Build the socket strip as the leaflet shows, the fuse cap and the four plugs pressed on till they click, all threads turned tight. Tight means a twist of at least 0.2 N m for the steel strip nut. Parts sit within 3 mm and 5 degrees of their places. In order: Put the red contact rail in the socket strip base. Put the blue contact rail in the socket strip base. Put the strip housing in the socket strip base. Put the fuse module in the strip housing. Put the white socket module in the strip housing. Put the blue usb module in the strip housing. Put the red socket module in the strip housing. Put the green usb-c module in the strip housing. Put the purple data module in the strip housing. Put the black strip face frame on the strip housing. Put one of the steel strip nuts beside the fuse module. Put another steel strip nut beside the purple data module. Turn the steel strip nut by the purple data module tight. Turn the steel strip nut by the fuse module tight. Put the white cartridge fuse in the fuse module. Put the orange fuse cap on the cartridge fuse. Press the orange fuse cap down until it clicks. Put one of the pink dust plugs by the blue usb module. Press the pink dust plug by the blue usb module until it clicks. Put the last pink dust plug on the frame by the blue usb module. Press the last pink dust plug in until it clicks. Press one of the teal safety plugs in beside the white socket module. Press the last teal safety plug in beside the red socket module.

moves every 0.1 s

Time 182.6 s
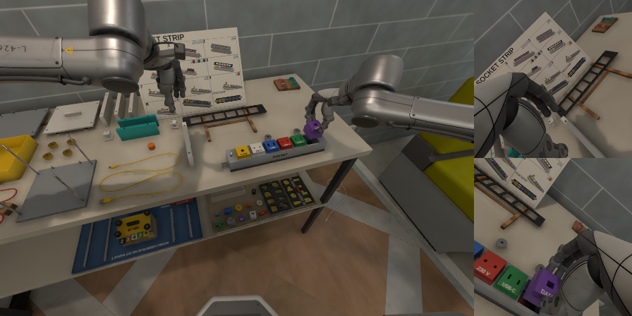C548 R562603378500600501472500596034t514524634i526574635m507575635r488547560e638553295 L455574368500600500495500400051t513483634i525416636m507415636r489457571e375525306

R499517498499499500500t503528492 L445502496500506500500e463502458
Rt503528492m499487496 L445501495500506500500e467501457
Rt503528492 L445502495500505500500e472498457
Rt503528492 L445502495500505500500
Rt503528492 L445502496500505500500
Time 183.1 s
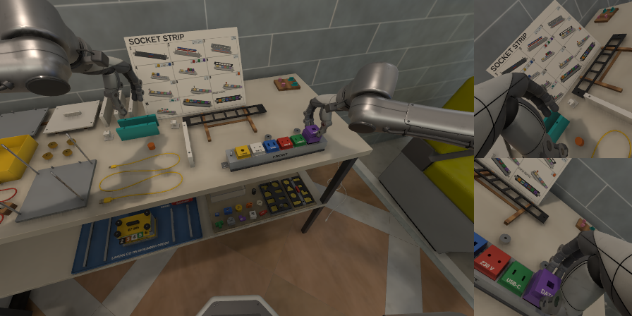C548 R562606378500600500472500596034t514524634i526574635m507575635r488547560e638555295 L425576366500600500484500401051t513483634i525416636m507415636r489457571e357525281

Rt503528492 L445502496500505500500
Rt503528492 L446502496500506500500
Rt503528492 L446502496500506500500
Rt503528492 L446502496500505501500
Rt503528492 L447502495500505501500
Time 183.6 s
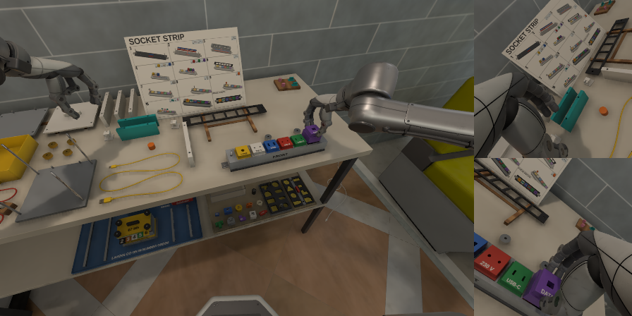C548 R562606378500600500472500596034t514524634i526574635m507575635r488547560e638555296 L398577365500600500475500403051t513483634i525416636m507415636r489457571e350523261

Rt503528492 L455501496500505500500
Rt503528492 L467500497500504500500
Rt503528492 L481500498
Rt503528492 L493499499
Rt503528492
